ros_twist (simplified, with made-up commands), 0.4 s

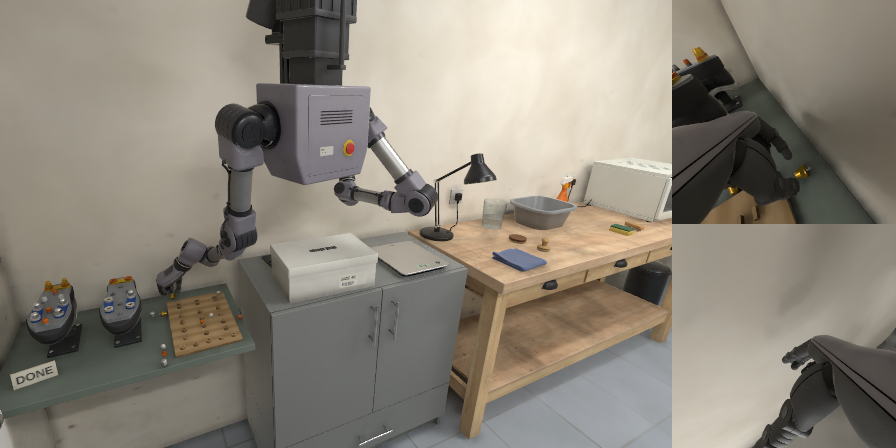R 237 -423 567, 2 -73 68, 82 40 41, 96, tips 15 -12 123, 26 105 124, 5 106 125, -16 106 122, -40 102 103. L 509 273 40, 21 -16 -97, -41 -91 6, 14, tips 15 -26 125, 22 -66 126, 5 -43 74, -11 -40 66, -27 -38 60. Base. Camera -842 777 813, 65 -68 -34, -71 -70 3

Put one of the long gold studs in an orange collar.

right_twist: {linear: {x: 0.000, y: 0.000, z: 0.000}, angular: {x: 0.00, y: 0.00, z: 0.00}}
right_gripper: {position: 0.096}
right_thumb: {thumb_x: 0.000, thumb_y: 0.000, thumb_z: 0.000}
right_index: {index_x: 0.000, index_y: 0.000, index_z: 0.000}
right_middle: {middle_x: 0.000, middle_y: 0.000, middle_z: 0.000}
right_ring: {ring_x: 0.000, ring_y: 0.000, ring_z: 0.000}
right_little: {little_x: 0.000, little_y: 0.000, little_z: 0.000}
left_twist: {linear: {x: 0.019, y: -0.009, z: -0.023}, angular: {x: 0.00, y: 0.00, z: -0.04}}
left_gripper: {position: 0.014}
left_thumb: {thumb_x: 0.000, thumb_y: 0.000, thumb_z: 0.000}
left_index: {index_x: 0.000, index_y: 0.000, index_z: 0.000}
left_middle: {middle_x: 0.000, middle_y: 0.000, middle_z: 0.000}
left_ring: {ring_x: 0.000, ring_y: 0.000, ring_z: 0.000}
left_little: {little_x: 0.000, little_y: 0.000, little_z: 0.000}
cmd_vel: {linear: {x: 0.000, y: 0.000}, angular: {z: 0.000}}
